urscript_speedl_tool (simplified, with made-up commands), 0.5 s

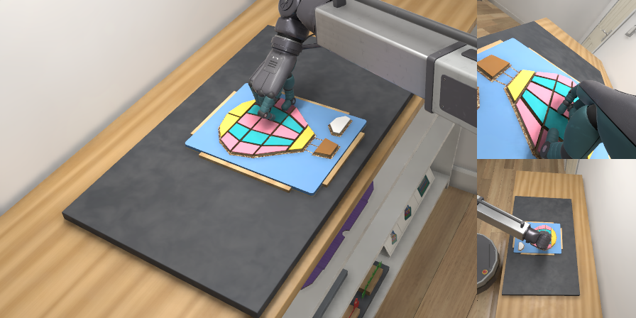R 18 792 984, 2 100 -5, -66 -2 -75, 10, tips 17 26 104, 18 68 105, 7 32 69, -7 29 64, -17 31 57. Base. Camera 830, -6 68 73, 100 8 0

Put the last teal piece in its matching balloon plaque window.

speedl(in_tool([0.000, 0.000, 0.000, 0.00, 0.00, 0.00]), a=5)
rq_move(214)
set_thumb([0.000, -0.003, 0.000])
set_index([0.000, 0.005, 0.000])
set_middle([-0.002, 0.007, 0.027])
set_ring([0.000, 0.002, 0.015])
set_little([-0.004, 0.002, 0.016])
set_base([0.000, 0.000, 0.000])
